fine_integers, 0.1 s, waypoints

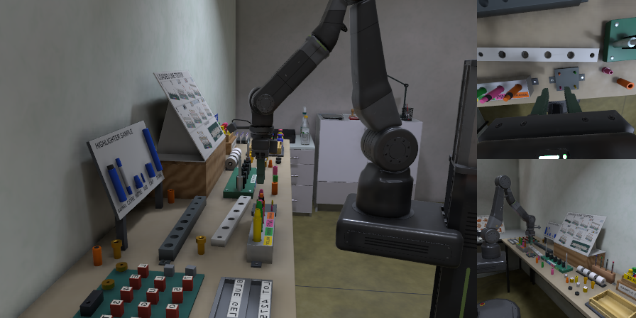R 397 75 118, 0 0 -100, 25 -97 -1, 31. Base. Camera 54 1136 437, 35 -91 -23, -93 -36 0
39731,7508,11764,-31122,-3889,24,3070,0,0,0

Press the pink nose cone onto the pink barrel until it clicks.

43785,-5408,8288,-31182,-3880,-15,3070,7,-24,0
